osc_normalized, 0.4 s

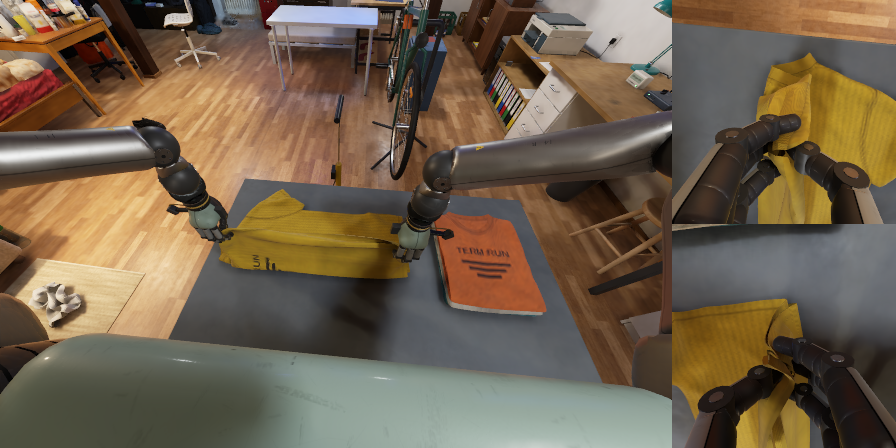R 464 -163 133, -1 0 -100, -100 0 1, 4, tips 0 -8 143, 23 0 146, 0 14 146, -23 -1 144. L 469 383 148, 0 0 -100, 100 -1 0, 0, tips 0 8 143, 23 5 142, 0 -10 149, -23 4 143. Base. Head 5 55. Camera 127 8 736, 57 5 -82, 9 -100 0

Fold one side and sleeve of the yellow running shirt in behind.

[0.007, 0.005, 0.001, 0.000, 0.000, 0.000, 1.00, 0.000, 0.000, 0.000, 0.000, 0.000, 0.000, 0.000, 0.000, 0.000, 0.000, 0.000, 0.000, 0.000, 0.000, 0.000, 0.000, 0.000, 0.000, 1.00, 0.000, 0.000, 0.000, 0.000, 0.000, 0.000, 0.000, 0.000, 0.000, 0.000, 0.000, 0.000, 0.000, 0.000, 0.000, 0.000, 0.000]
